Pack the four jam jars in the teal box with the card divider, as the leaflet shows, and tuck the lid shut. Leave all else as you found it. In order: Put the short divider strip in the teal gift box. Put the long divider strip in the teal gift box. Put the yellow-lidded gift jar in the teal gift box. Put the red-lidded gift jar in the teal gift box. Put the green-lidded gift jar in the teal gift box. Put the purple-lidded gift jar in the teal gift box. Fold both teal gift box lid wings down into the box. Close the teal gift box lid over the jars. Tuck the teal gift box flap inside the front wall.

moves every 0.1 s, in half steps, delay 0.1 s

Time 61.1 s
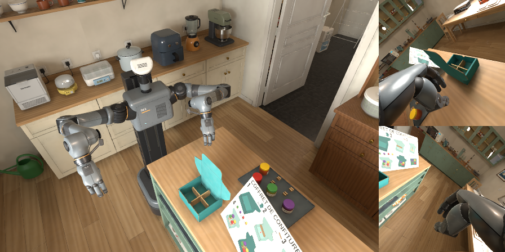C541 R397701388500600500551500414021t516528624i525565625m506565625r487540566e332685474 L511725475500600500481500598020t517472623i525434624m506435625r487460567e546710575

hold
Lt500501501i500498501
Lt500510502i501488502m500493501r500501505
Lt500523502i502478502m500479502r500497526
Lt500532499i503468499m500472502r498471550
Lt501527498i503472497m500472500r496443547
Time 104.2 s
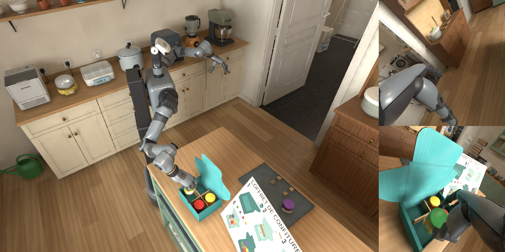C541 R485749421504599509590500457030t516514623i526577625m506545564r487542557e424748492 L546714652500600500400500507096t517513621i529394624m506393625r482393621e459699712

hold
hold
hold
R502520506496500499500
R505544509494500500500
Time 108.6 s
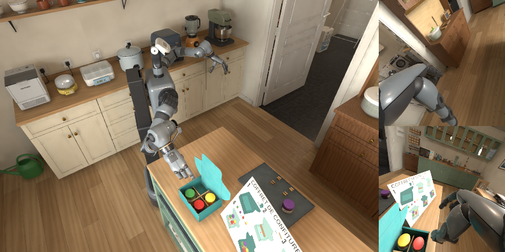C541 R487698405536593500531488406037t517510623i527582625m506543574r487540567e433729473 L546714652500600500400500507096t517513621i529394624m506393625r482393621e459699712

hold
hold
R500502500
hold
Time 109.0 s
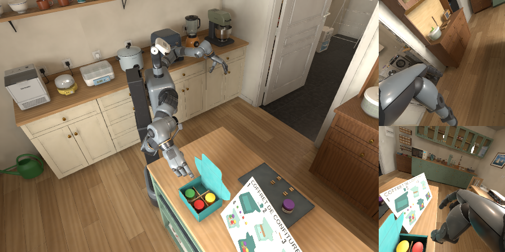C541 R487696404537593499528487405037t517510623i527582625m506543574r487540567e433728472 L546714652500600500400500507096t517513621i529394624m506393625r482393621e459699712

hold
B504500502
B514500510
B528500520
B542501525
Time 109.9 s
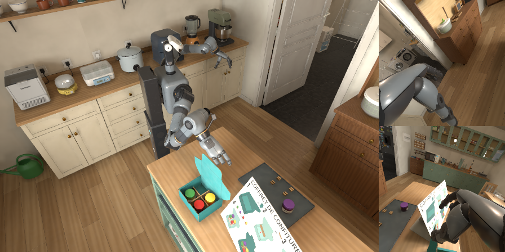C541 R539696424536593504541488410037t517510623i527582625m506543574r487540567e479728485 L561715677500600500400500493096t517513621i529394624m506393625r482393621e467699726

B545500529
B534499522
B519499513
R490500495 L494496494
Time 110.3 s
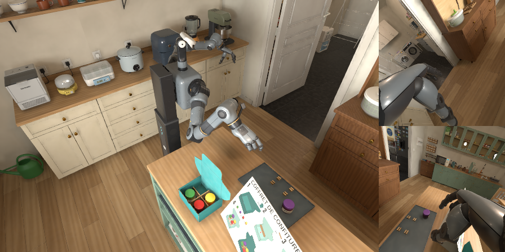C541 R569696440536593506549487414037t517510623i527582625m506543574r487540567e500728494 L571715695500600500401500485096t517513621i529394624m506393625r482393621e471699733

L491492492
hold
hold
hold
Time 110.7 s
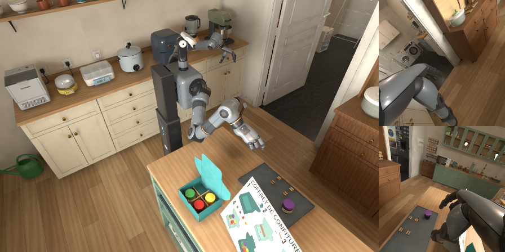C541 R567696438536593507548487413037t517510623i527582625m506543574r487540567e500728493 L569713693500600501401500485096t517513621i529394624m506393625r482393621e472699733

hold
hold
hold
hold
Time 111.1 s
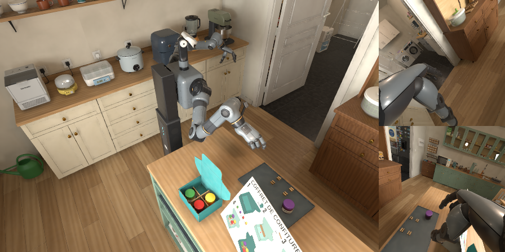C541 R568696439536593507549487414037t517510623i527582625m506543574r487540567e500728494 L570714694500600500401500485096t517513621i529394624m506393625r482393621e471699733

R500500500
R513514494502504499500t500495500i501505500 B500500500
R530544476503516497500t500493500i501508500
R544568459505524496500
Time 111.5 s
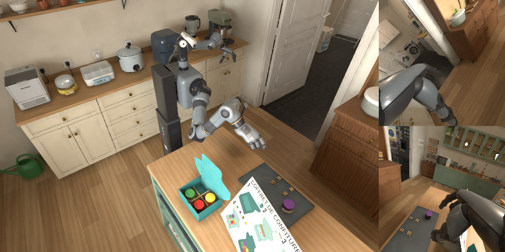C541 R570698438537593507547488412040t517507623i527585625m506543574r487540567e501730494 L570714694500600500401500485096t517513621i529394624m506393625r482393621e471699733

R550578453507528496500
R551578455505528494500
R552576457503522497500
R550574459503520497500
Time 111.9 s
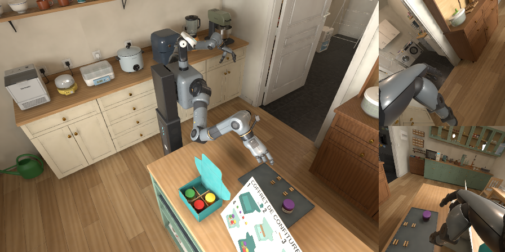C541 R581714428541591503528491404047t517503623i528590625m506543574r487540567e505735496 L570714694500600501401500485096t517513621i529394624m506393625r482393621e471699733

R550574459505526494500
R552574457504532492500
R552574457504532492500e535510506
R552576457503530491500
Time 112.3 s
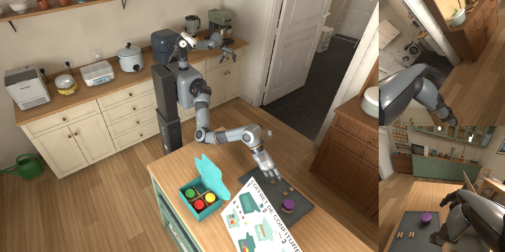C541 R592730418545589499508494401047t517503623i528590625m506543574r487540567e513737497 L570714694500600500401500485096t517513621i529394624m506393625r482393621e471699733

R550576457501530489500
R546576459500532487500
R543578457500532485500
R542574460500528485500
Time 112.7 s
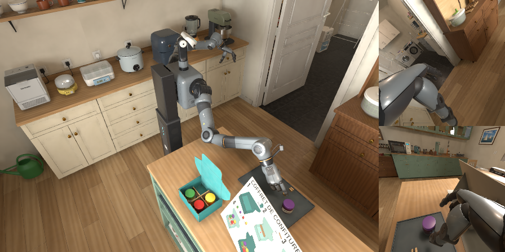C541 R603747408551585490485497401047t517503623i528590625m506543574r487540567e524739500 L570714694500600500401500485096t517513621i529394624m506393625r482393621e471699733

R539568465500526487500
R530550474501520491500
R513524488501510496500
R501504497499504498500
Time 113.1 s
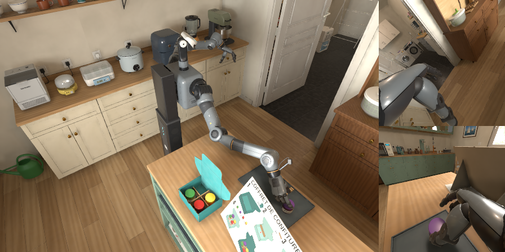C541 R610760401555581483470500405047t517503623i528590625m506543574r487540567e533738502 L570714694500600500401500485096t517513621i529394624m506393625r482393621e471699733

hold
hold
R499500498e487492491
Re468478478
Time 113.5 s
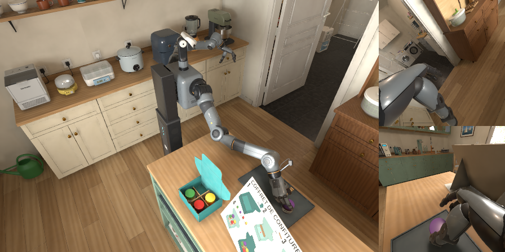C541 R610760401556581482469500405047t517503623i528590625m506543574r487540567e532738501 L570714694500600500401500485096t517513621i529394624m506393625r482393621e471699733

R497498497e460468471
Re459458469
R496498499499500498500e461454470
R497498499e466450473
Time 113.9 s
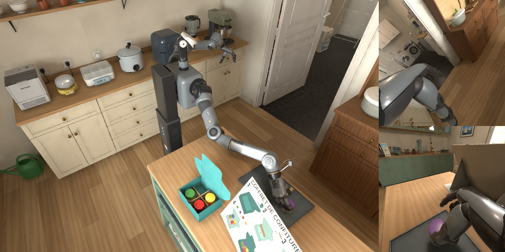C541 R610760401556581482469500405047t517503623i528590625m506543574r487540567e524729495 L570714694500600500401500485096t517513621i529394624m506393625r482393621e471699733

R497498499500500500500e475444474
R497496499e481442479
R497496497500500500500e490436480
Re495436485
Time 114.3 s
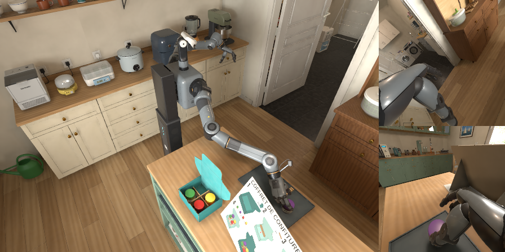C541 R610760401556581482469500405047t517503623i528590625m506543574r487540567e520717490 L570714694500600500401500485096t517513621i529394624m506393625r482393621e471699733

hold
hold
hold
R505524509
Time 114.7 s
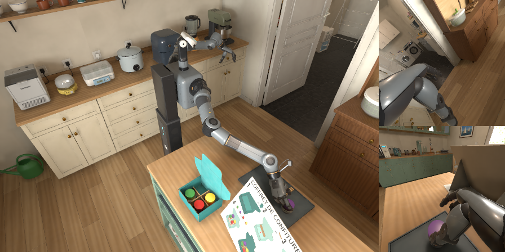C541 R610760401556581482469500405047t517503623i528590625m506543574r487540567e519712489 L570714694500600500401500485096t517513621i529394624m506393625r482393621e471699733

R509548516t500505500i500496500e508518504
R508554512t500507500i500494500
R504544505i500494500
R501526502t500505500i500494500
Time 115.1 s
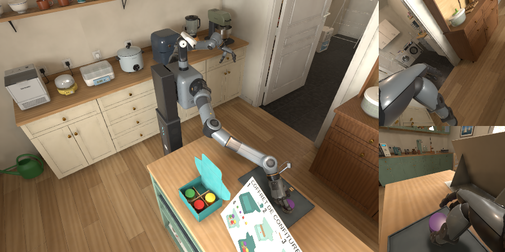C541 R611769403556581482469500405040t517508623i527585625m506543574r487540567e521717490 L570714694500600500401500485096t517513621i529394624m506393625r482393621e471699733

R498508501t500504500i500494500
Rt500504500i500495500
Ri500495500
Rt500498500i500500501
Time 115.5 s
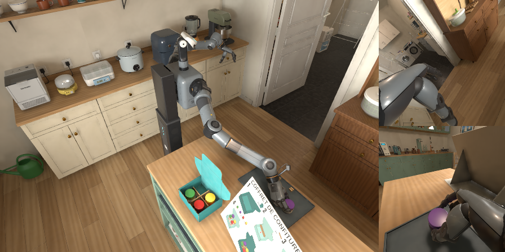C541 R611771403556581482469500405033t517512623i527579625m506543574r487540567e521718491 L570714694500600500401500485096t517513621i529394624m506393625r482393621e471699733

Rt500506500i499492499m500500499r500500499
Rt501516498i499483497m500500497r500500497
Rt501524497i498477495
Rm500500497r500500497
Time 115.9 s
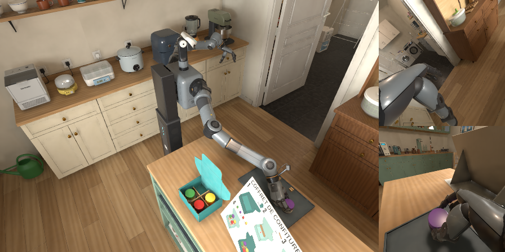C541 R611771403556581482469500405030t516514623i526577625m506544572r487540564e521717490 L570714694500600500401500485096t517513621i529394624m506393625r482393621e471699733

Rt503525496i498476494m500500497r500500497
Rm500500497r500500497
Rm500500497r500500497
Rm500500497r500500497
hold
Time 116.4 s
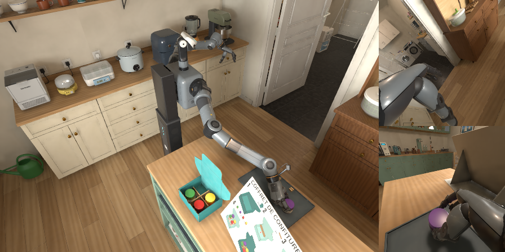C541 R611771403556581482469500405030t515514623i526577625m506544567r487540559e521717491 L570714694500600500401500485096t517513621i529394624m506393625r482393621e471699733

R500502500m500500497r500501498
R499502498
hold
Rt504524495m500501499r500501499
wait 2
R500498500 L500496500
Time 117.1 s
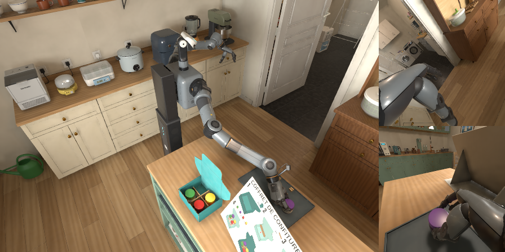C541 R611771403556581482469500405030t516514623i526577625m506545564r487542557e521718491 L570714694500600500401500485096t517513621i529394624m506393625r482393621e471699733

R500484500e502482499 L500482500e500482500
R502466499e503464501 L500464500e500464500
R502450499e500452500 L498452501e500454500
R498446501t506524496i498475494r500501499e495454497 L498452501e502458499
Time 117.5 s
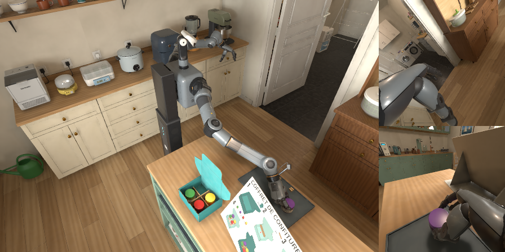C541 R612767403556581482469500405030t515515623i526577625m506545564r487542557e522711490 L570708694500600501401500485096t517513621i529394624m506393625r482393621e472693733

R499452503e496460499 L499458503e502464499
R499458503e498462501 L499462503e500462500
R500464500e503462501 L500466500e498460501
R500476500e504470501 L500478500e496468501
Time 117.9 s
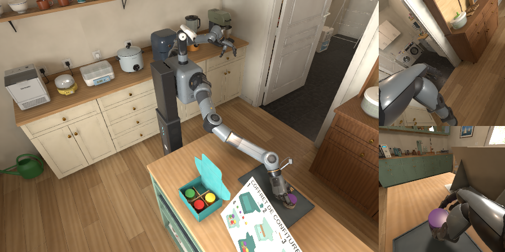C541 R611757403556581482469500405030t516514623i526577625m506545564r486543556e521702490 L570699694500600500401500485096t517513621i529394624m506393625r482393621e472684733

hold
hold
hold
hold
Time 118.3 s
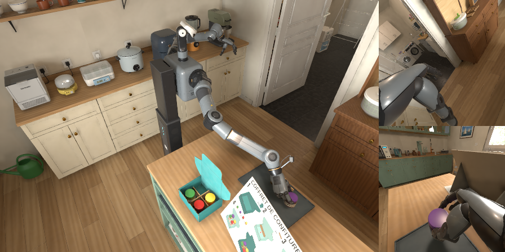C541 R611755403556581482469500405030t516514623i526577625m506545564r486543556e522701491 L570698694500600501401500485096t517513621i529394624m506393625r482393621e471682733

hold
R523496539 L507488529
R549496577 L514476558
R559494595 L518470572
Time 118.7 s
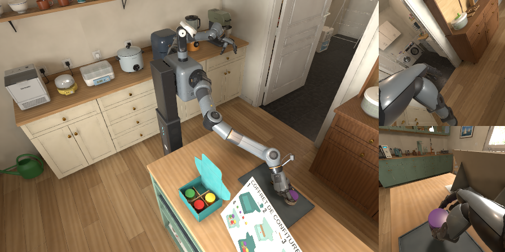C541 R616755411556581482469500405030t516514623i526577625m506545564r486543556e521701491 L571695700500600501401500485096t517513621i529394624m506393625r482393621e471682733

R557492595e509498501 L521472573
R554488594e515496502 L520472571
R554486592e518496503 L516472564
R550484593e520498504 L508482539
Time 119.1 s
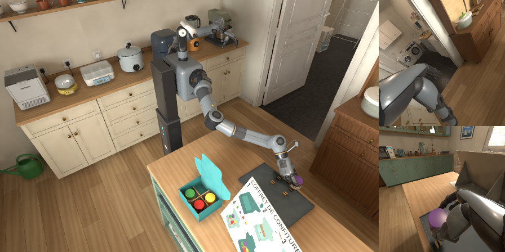C541 R628753431556581481469500405030t516514623i526577625m506545564r486543556e524701491 L576689715500600500401500485096t517513621i529394624m506393625r482393621e472680733

R548480594499498498500e520498504
R544476595e526496504
R542474596500500500500e533496506
R540472596e536494508
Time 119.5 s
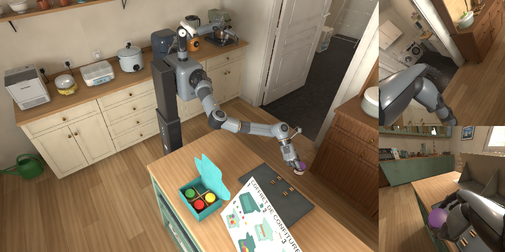C541 R638749452556580481469500405030t516514623i526577625m506545564r486543556e530700492 L576688717500600500401500485096t517513621i529394624m506393625r482393621e472680733

R538470597e538494509
R537470598e541494512
R535468598e546494515
R532466597500494500500e540488513
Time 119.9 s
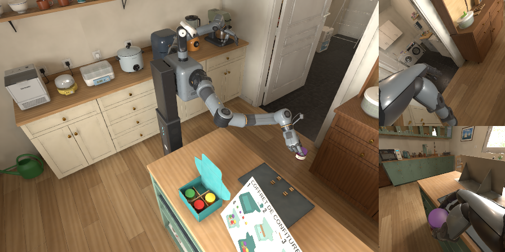C541 R646743474556580481469499405030t516514623i526577625m506545564r486543556e538699495 L576688717500600501401500485096t517513621i529394624m506393625r482393621e472680733

R530466596501488502500e535488512
R529464594501476502500e523486507
R527464594502466499500e511488503
R525462593502464499500e509484501
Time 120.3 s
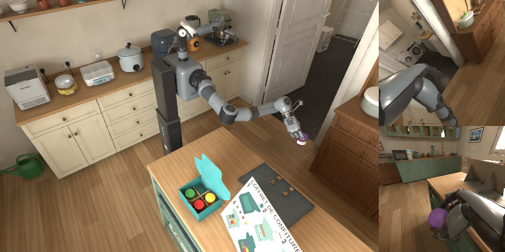C541 R653736495558581490485499401030t516514623i526577625m506545564r486543556e543696497 L576688717500600501401500485096t517513621i529394624m506393625r482393621e472680733

R523458593500464500500t506525495i498476494
R521456594500464500500
R518456593502464499500
R514452592502466499500e516480505
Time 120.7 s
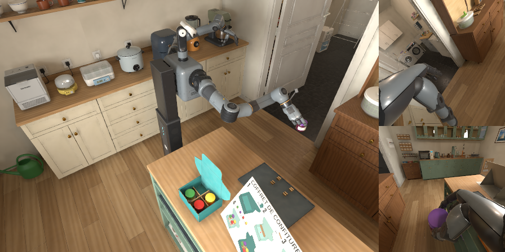C541 R657727516558581506511499401031t518514623i526577625m506545564r486543556e546693497 L576688717500600501401500485096t517513621i529394624m506393625r482393621e472680733

R511448591502466499500e516472505
R509446589500464500500
R504444589500464500500
R500442588502464499500
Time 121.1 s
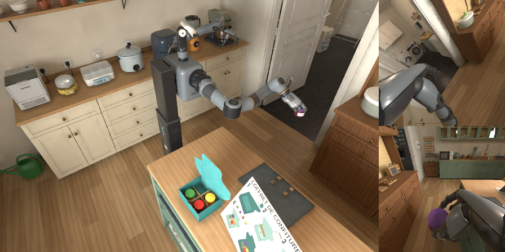C541 R659716536554581521537499407031t518514623i526577625m506545564r486543556e549688499 L576688717500600501401500485096t517513621i529394624m506393625r482393621e472680733

R498440587502464499500e513478507 Le500502500
R493440586502464499500
R491436585502464499500
R486436582500464500500e514472510
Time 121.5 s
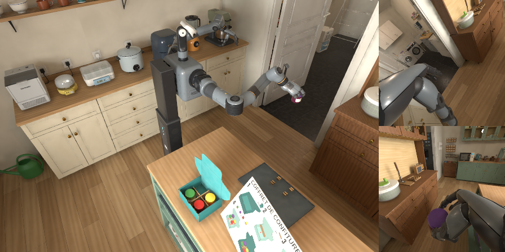C541 R658703556547581536560500420031t518514623i526577625m506545564r486543556e552683501 L576688717500600501401500485096t517513621i529394624m506393625r482393621e472680733

R484434583499464498500e511466509
R479434582501464497500e509464510
R480440577502466499500
R485462546500478500500
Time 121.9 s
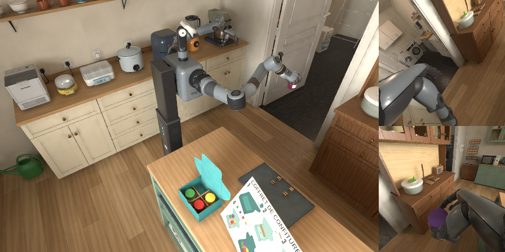C541 R653690574536581546579500439031t518514623i526577625m506545564r486543556e554675503 L576688717500600501401500485096t517513621i529394624m506393625r482393621e472680733

R494486514
hold
Rt503525495
R501498497502500499500
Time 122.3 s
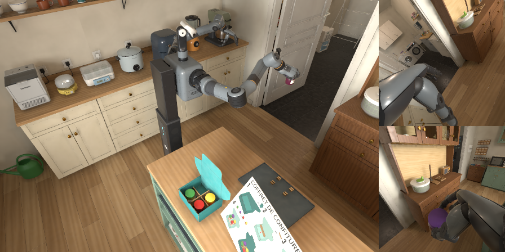C541 R653688576534581547581499442031t518514623i526577625m506545564r486543556e555674503 L576688717500600501401500485096t517513621i529394624m506393625r482393621e472680733

R500498500
hold
L500498500
hold
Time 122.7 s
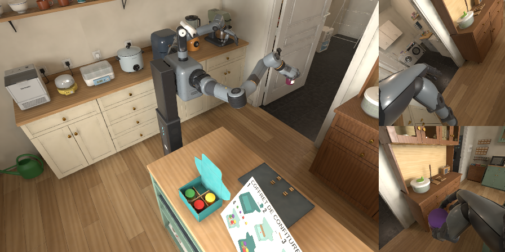C541 R653688576535581548582499442030t516514623i526577625m506545564r486543556e555674503 L576688717500600500401500485096t517513621i529394624m506393625r482393621e473680733

hold
hold
hold
B497500500
B489500499
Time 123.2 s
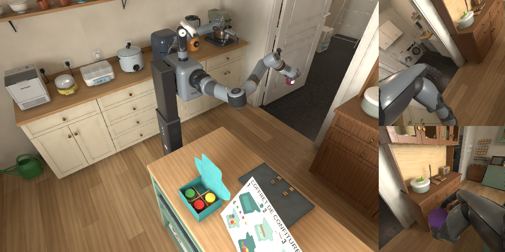C541 R653688576535581548581500442030t516514623i526577625m506545564r486543556e554674503 L576688717500600500401500485096t517513621i529394624m506393625r482393621e472680733

B478500498
B467500497
B457500497
B448500496
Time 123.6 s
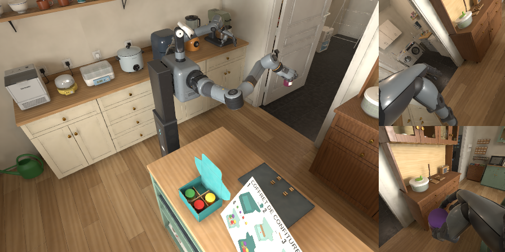C541 R644689571534581548581500442030t516514623i526577625m506545564r486543556e542674496 L568689711499600500401499485096t517513621i529394624m506393625r482393621e461680726

B441500495
B437500495
B435501495
B435501495
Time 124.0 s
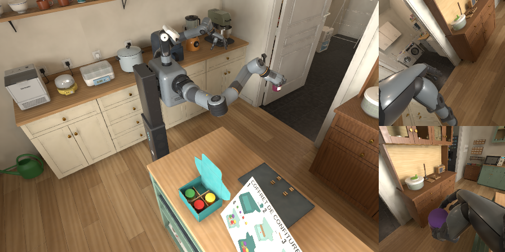C541 R620688555535581547581500441030t516514623i526577625m506545564r486543556e517674482 L545688697500600500401500486096t517513621i529394624m506393625r482393621e439680714

B438500496
B442500498
L503502503 B447500497
B456500497
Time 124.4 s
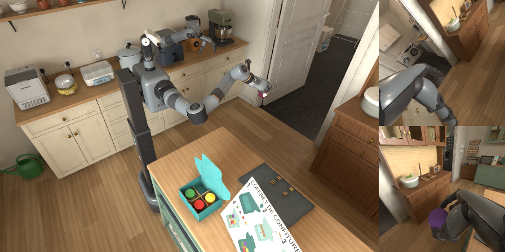C541 R595688540536581547580500440030t516514623i526577625m506545564r486543556e493674469 L523688683500600501401500488096t517513621i529394624m506393625r482393621e418680702

B466500498
B477500498
B488500499
B496500501
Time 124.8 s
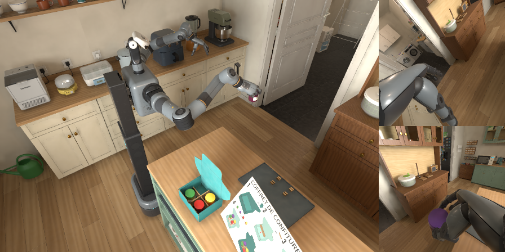C541 R582688533537580547579499439030t516514623i526577625m506545564r486543556e482674464 L511687676500600501401500488096t517513621i529394624m506393625r482393621e409680697

B497500506
B492500513
B487500520
B483500525
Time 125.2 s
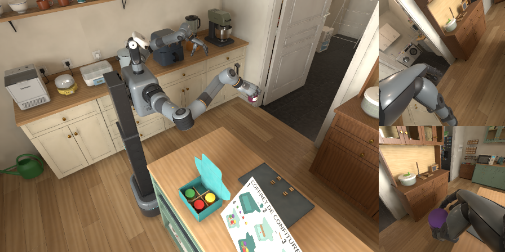C541 R583689537535581547581500441030t516514623i526577625m506545564r486543556e483674465 L508689678499600500401499486096t517513621i529394624m506393625r482393621e402680695

R489492499 B480500530
L496500501 B475499536
R501500504 B472499542
Rt506525495 B468499546
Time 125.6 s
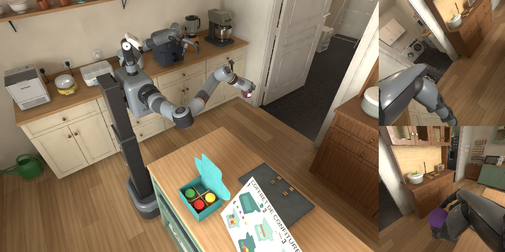C541 R576689550530581551586500449030t516514623i526577625m506545564r486543556e484674469 L487688683500600500403500476096t517513621i529394624m506393625r482393621e379680689

L494496500 B465498549
B461498555
B459498559
B456497563
